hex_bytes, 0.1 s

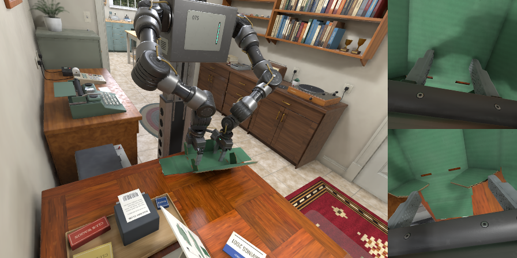R 69 580 728, -3 100 8, 36 8 -93, 110. L 215 653 828, -12 99 -5, -35 0 94, 59. Base. Camera 668, 7 52 85, 99 -13 0

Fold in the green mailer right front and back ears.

7F97C18087D97FB800000800800800800800800762800800800
